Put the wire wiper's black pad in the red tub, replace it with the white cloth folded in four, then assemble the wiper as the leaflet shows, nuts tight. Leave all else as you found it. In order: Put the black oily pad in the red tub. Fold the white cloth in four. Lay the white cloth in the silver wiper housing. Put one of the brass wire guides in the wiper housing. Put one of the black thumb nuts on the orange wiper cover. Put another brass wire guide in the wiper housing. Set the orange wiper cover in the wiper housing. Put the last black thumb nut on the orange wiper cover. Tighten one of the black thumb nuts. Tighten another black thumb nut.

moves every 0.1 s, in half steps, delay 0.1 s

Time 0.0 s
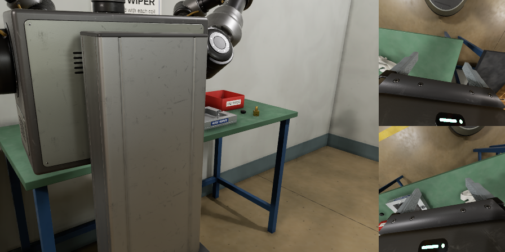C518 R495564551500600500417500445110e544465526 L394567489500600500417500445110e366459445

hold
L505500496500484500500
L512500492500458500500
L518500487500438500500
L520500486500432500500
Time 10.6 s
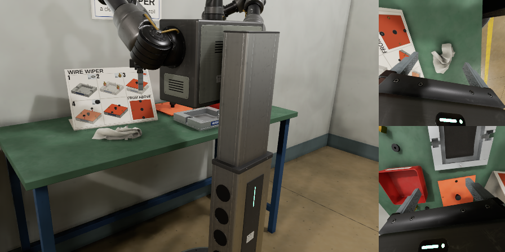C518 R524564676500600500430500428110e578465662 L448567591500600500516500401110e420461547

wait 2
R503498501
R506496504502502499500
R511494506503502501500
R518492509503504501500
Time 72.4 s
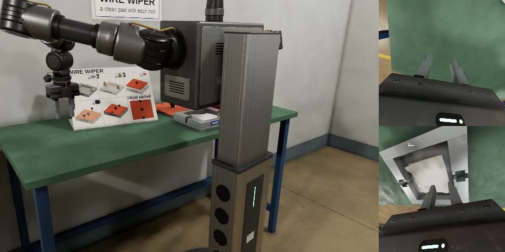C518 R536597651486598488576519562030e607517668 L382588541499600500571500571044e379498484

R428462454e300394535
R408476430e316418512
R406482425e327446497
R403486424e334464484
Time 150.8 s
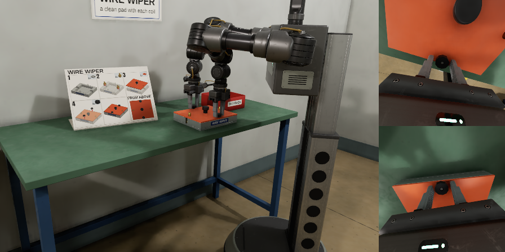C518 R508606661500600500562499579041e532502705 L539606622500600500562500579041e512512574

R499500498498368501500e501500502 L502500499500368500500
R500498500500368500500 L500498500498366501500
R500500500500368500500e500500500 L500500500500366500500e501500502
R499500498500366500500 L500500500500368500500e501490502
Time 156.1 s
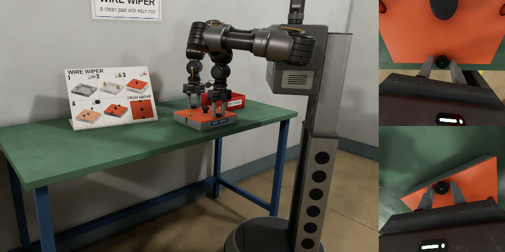C518 R508607661500600500584500555041e532506707 L538606622500600500584500554041e512511574

R499498498500366500500 L500500500498368501500e502496504
R499500498500366500500e498476486 L502500499498368501500
R500500500498366501500 L500498500500366500500e503496503
R500500500500366500500e500496500 L500500500500366500500e501494502
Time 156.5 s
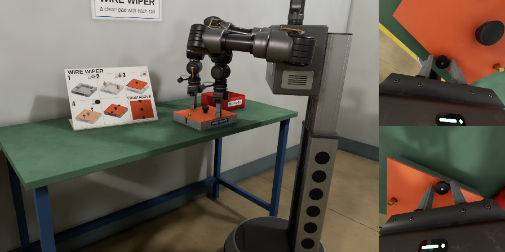C518 R508606660500600500512500599041e532502704 L539606622500600500513500599041e512513574

R500500500500368500500 L499500498500366500500
R499500498500368500500e500506504 L502500499500368500500e500504500
R500500500500368500500 L500500500500368500500e500496500
R500500500500368500500 L500500500498366501500
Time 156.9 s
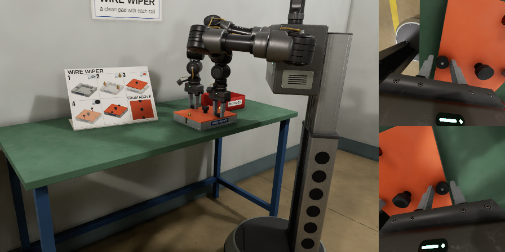C518 R508607660500600500432500573041e532501704 L539606622500600500432500573041e511513574

R500498500500368500500e501502502 L500500500500366500500e501498502
R501500497500392500500 L502500499500392500500e501490502
R502500499500440500500 L500498500500442500500
L501498502500480500500
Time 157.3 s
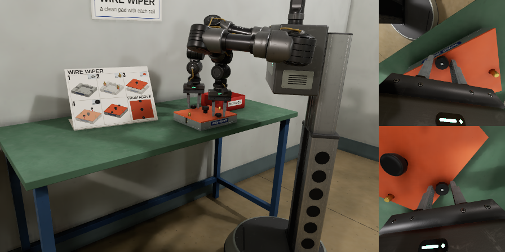C518 R508607660500600500400500499041e532501704 L539606622500600500400500498041e512512574

hold
hold
R500500500500504500460 L500500500500504500460
R500500500500512500500 L500500500500514500500
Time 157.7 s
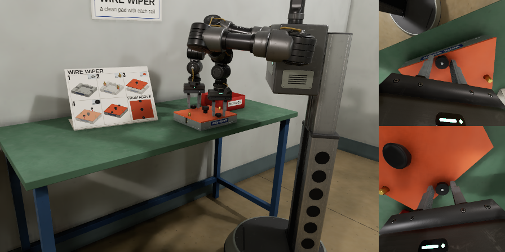C518 R508607660500600500401500490041e532500703 L539606622500600500401500489041e512511575

R500500500500550500500 L500500500500552500500
R500500500500592500500 L502500499500592500500
R501500502500620500500 L502500499500618500500e505478506
R501500502500626500500 L502500499500624500500
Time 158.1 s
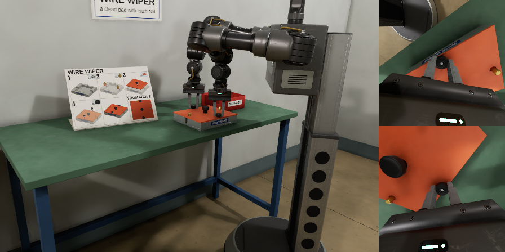C518 R507607660500600500402500519027e532502704 L538606622500600500402500519027e512510575

R501500502500626500500 L502500499500626500500e509472509
R503500501500626500500 L502500499500628500500
R503500501500626500500 L502500499500626500500
R503500501500628500500 L502500499500628500500e510476511
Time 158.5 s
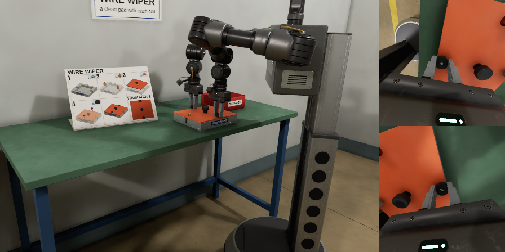C518 R507607660500600500447500585027e532507707 L538606623500600500447500585027e514505576

R504500500500626500500 L502500499500626500500
R504500500498626501500 L504500498500628500500
R504500500498626501500e504516509 L503500497500628500500e503496503
R505500497500626500500 L503500497500626500500
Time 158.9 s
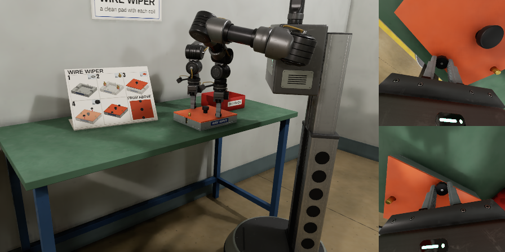C518 R507607661500600500528500596027e533511709 L538606623500600500528500596027e515501578

R505500497500626500500 L503500497500626500500e500504500
R505500497500626500500e501502502 L503500497500626500500e501502502
R505500496500626500500e499498498 L501500497500626500500
R505500496500626500500 L501500497500626500500e497508497
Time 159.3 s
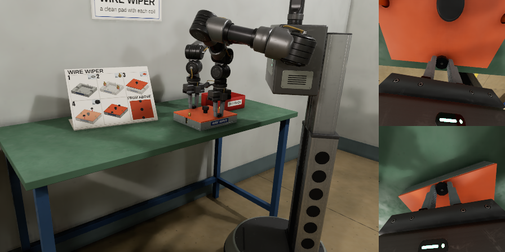C518 R507607661500600500590500544027e533513709 L538606623500600500590500544027e515500579

R503500497500626500500e500502500 L501500497500626500500
R503500497500618500500e499490498 L501500497500618500500
R502500495501580502500 L501500497500582500500
R502500495501538502500
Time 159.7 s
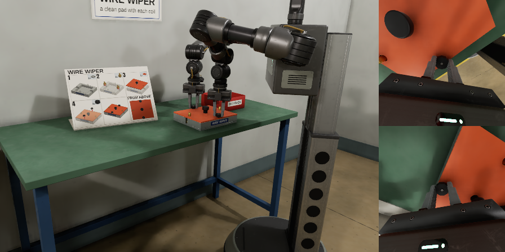C518 R508607661500600500594500465027e533512709 L539606623500600500594500465027e516500579

hold
L500500496500500500500
hold
R500500496500498500514 L500500496500498500514
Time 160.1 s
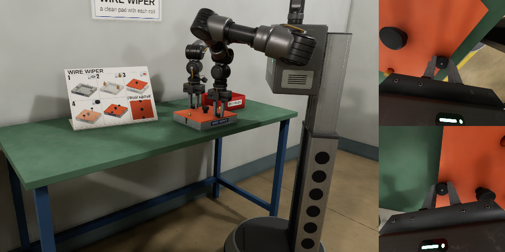C518 R508607661500600500586500450027e533512709 L539607623500600500587500450027e516499580

R500500496500494500500 L500500496500496500500
R500500496501468502500 L500500496500470500500
R501500497501426502500 L500500500500426500500
R500500500500392500500 L501500502500390500500
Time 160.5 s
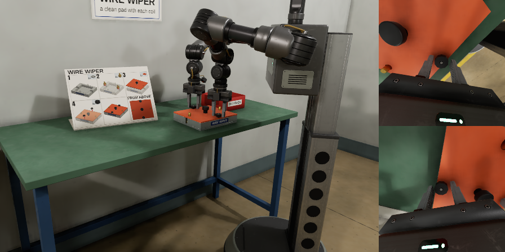C518 R508607660500600500592500460041e533512709 L539607622500600500592500460041e516499579

R501500502500376500500e498478490 L499500503500376500500
R499500503500374500500 L500500500500376500500
R500498500500372500500 L500500500500374500500
R499498498500374500500 L502500499500374500500
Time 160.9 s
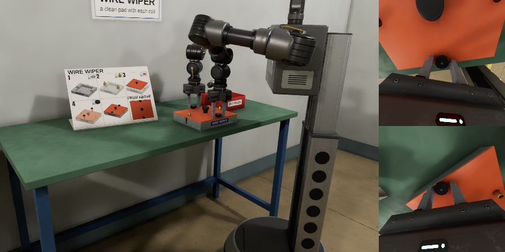C518 R508607661500600500592500539041e533509708 L539607622501600500592499538041e514504577

R500498500500374500500e498478490 L500500500498374501500
R500500500500374500500 L500500500498374501500
R498500501500374500500 L500500500498374501500e496518495
R500500500500374500500 L500500500501372502500
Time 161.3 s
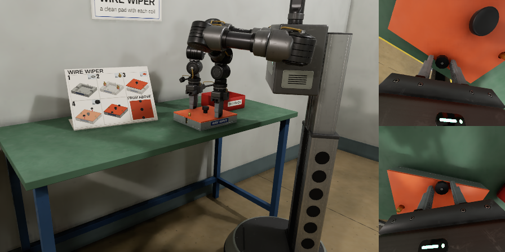C518 R508607661500600500534500594041e532505706 L539607622500600500534500594041e512510575

R499500498500374500500e498474486 L500500500501374502500
R499498498500374500500 L502500499500374500500e500504500
R500500500500374500500e499494498 L500500500500374500500e503496503
R500498500500374500500 L499500498500374500500
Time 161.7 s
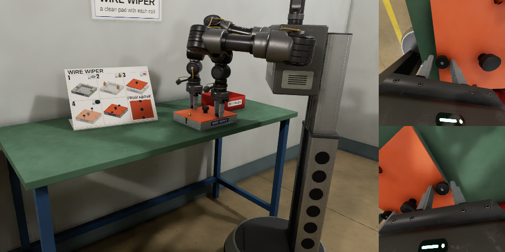C518 R507607660500600501453500588041e532501703 L539607622500600500453500588041e512513574

R502500499500374500500 L500500500500374500500e499506498
R500500500500374500500e501502502 L500500500500374500500e501496502
R501500497500374500500 L500500500500374500500
R502500499499398498500 L502500499500398500500
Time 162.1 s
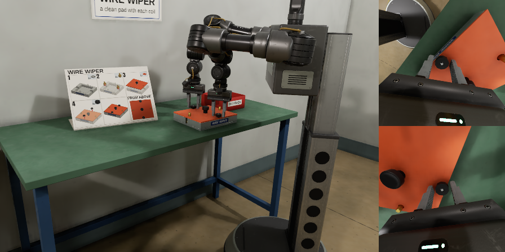C518 R508607660500600500403500525041e532500703 L538607622500600500403500525041e512513574

R501498502500444500500 L500500500499442498500
R500500500500482500500
R500500500500498500500 L500500500500498500500
hold
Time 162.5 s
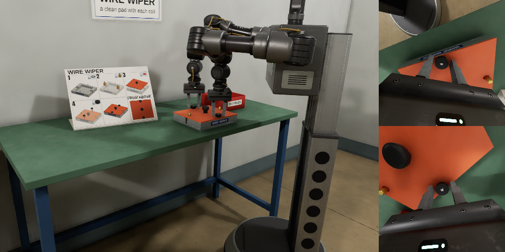C518 R508607660500600500401500489041e532500703 L538607622500600500401500489041e511515574

R500500500
R500500500500502500460 L500500500500502500460
R500500500500504500500 L499500498500504500500
R500500500500512500500 L499500498500514500500
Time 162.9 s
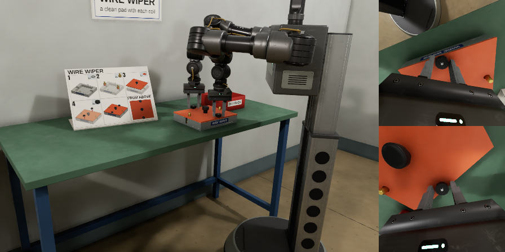C518 R508607660500600500401500490041e532500703 L539607623500600500401500490029e511515574

R500500500500552500500 L502500499500552500500e502482504
R500500500500596500500 L502500499500596500500
R500500500500626500500 L502500499500624500500
R500500500500634500500 L502500499500634500500
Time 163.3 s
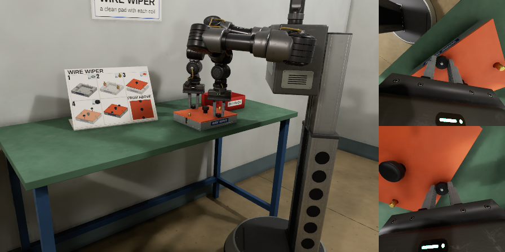C518 R507607660500600500405500530028e532502704 L538607623500600500405500530028e512512574

R500500500500634500500 L502500499500634500500e506472508
R502500499500634500500 L502500499500634500500
R502500499500632500500e502520510 L501500497500634500500
R502500499500634500500 L501500497500634500500
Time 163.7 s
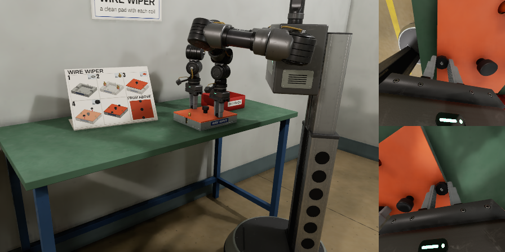C518 R507607661500600500462500593028e532506707 L538607623500600500462500592028e513507576

R502500499500634500500 L501500497500634500500e512470512
R502500499500632500500e503516505 L501500497500632500500
R504500498500632500500 L501500497500632500500
R504500498500632500500 L501500497500634500500e504490505
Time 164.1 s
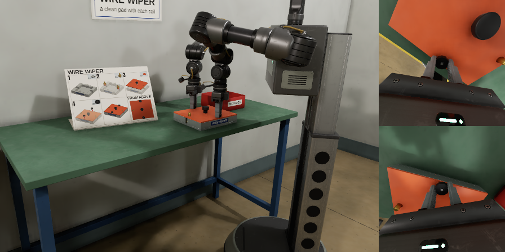C518 R507607661500600500547500588028e533510709 L538607623500600500547500588028e515502578

R504500498500632500500 L501500497500634500500e502496504
R504500498500632500500e500506500 L501500497500632500500e501496502
R504500498500634500500e499498498 L501500497500634500500e497506497
R503500497500634500500 L501500497500634500500
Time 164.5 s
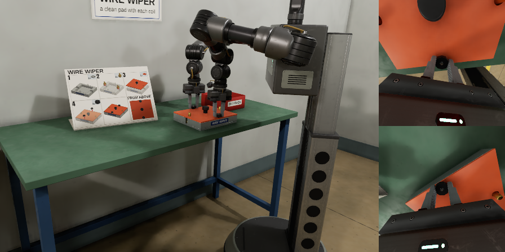C518 R507607661500600500598500521028e533513710 L538607623500600500598500521028e516500579

R503500497500632500500e500502500 L501500497500632500500e496508495
R503500497500634500500e498496496 L501500497500634500500
R503500497500632500500 L501500497500632500500e499500498
R503500497500626500500 L501500497500626500500e496506495
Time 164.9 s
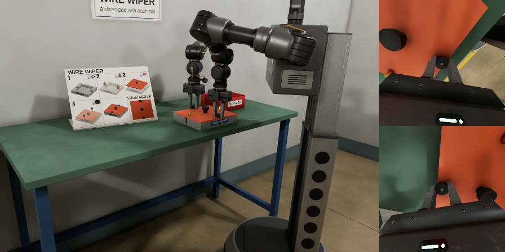C518 R508607661500600500579500438028e533513709 L539607623500600500579500438028e516501579

R501500497500584500500 L501500497500584500500
R501500497500538500500 L501500497500538500500
hold
hold
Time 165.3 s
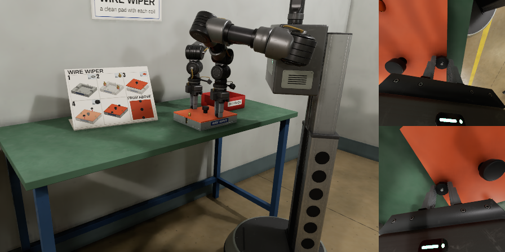C518 R508607661500600500541500409028e533514710 L539607623500600500541500409028e515501579

L501498497500500500500
R501500497500498500513 L501498497500498500513
R501500497500496500500 L501498497500496500500
R501500497500470500500 L501498497500470500500
R501500497500428500500 L499500498500426500500
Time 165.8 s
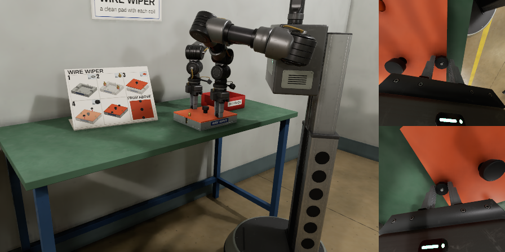C518 R508607661500600500543500410036e533514710 L539607622500600500542500409039e515501579

R500500500500392500500e498478496 L500500500500390500500
R501500502500376500500 L498500501500376500500
R500498500500374500500 L500500500500374500500
R500500500500374500500 L500500500500372500500
